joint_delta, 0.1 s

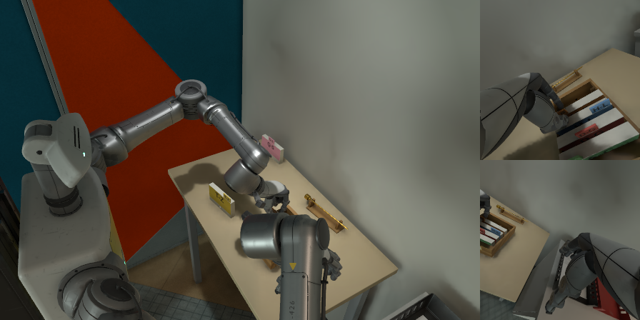R joints 56 80 -17 123 -100 97 -129, 491 -289 289, 0 0 -100, 100 0 0, 104, tips 9 -10 133, 25 112 135, 7 113 135, -11 113 131. L joints 90 44 -80 107 -127 82 -81, 615 39 111, 10 -6 -99, -98 -18 -8, 7, tips 16 -34 134, 17 -66 134, 7 -47 73, -11 -44 64. Torso joints 614. Base. Camera 176 -664 995, 31 71 -63, 92 -39 1

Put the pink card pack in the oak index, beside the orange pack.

L502501501500502500499499t500499501i499500500m500500505r500501506 B500500500
